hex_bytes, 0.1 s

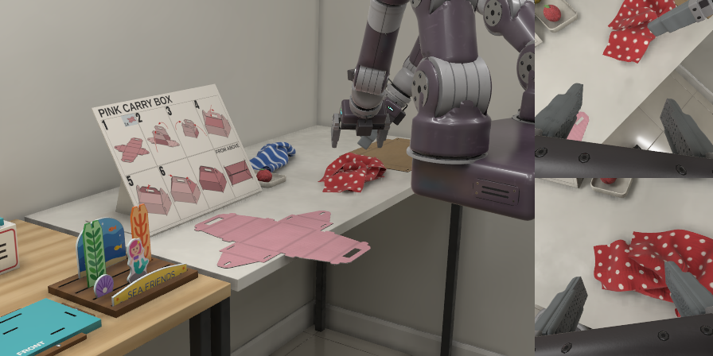R 252 431 1906, -57 82 7, 11 -1 99, 94. L 208 389 1696, -3 75 66, 100 0 3, 94. Base. Camera 561, 0 27 96, 100 0 0

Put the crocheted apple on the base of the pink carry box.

7FC8017FC8008008000008018067FF8008008000008AA6EE86C
